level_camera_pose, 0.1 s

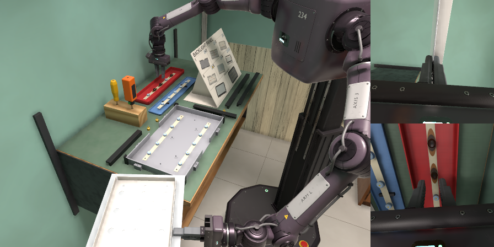R -144 687 1387, 0 100 0, -90 0 44, 24. L -27 686 425, -100 0 5, 0 -100 0, 1. Base. Camera 755, -1 59 81, 100 1 0
R464672597500600500410500544024 L493672356400500505500400500001 B500500500

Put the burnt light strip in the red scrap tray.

R466665594500600500410500544024 L493671356400499505501400499000
